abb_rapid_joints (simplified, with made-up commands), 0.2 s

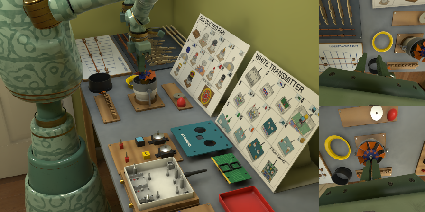R joints 108 13 -130 110 -103 61 -114, 367 -67 151, -1 -1 -100, 13 -99 1, 5. L joints 91 40 -102 115 111 -94 91, 392 150 195, 0 -1 -100, -24 -97 1, 28. Torso joints 446. Base. Camera 1 -1579 859, 24 84 -49, 95 -29 -3
T_ROB_R: MoveAbsJ [107.7,13.2,-129.7,110.0,-103.0,60.8,-113.5], v10, fine, tool0;
T_ROB_R: g_MoveTo 5.3;
T_ROB_L: MoveAbsJ [91.1,39.7,-101.9,115.3,111.0,-93.8,90.8], v10, fine, tool0;
T_ROB_L: g_MoveTo 28.5;
Set_torso [446.3];
Set_base [0.0,0.0,0.0];

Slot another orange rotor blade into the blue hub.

T_ROB_R: MoveAbsJ [107.3,13.0,-129.9,109.6,-103.3,60.5,-113.3], v20, fine, tool0;
T_ROB_R: g_MoveTo 5.9;
Set_base [0.0,0.1,0.0];
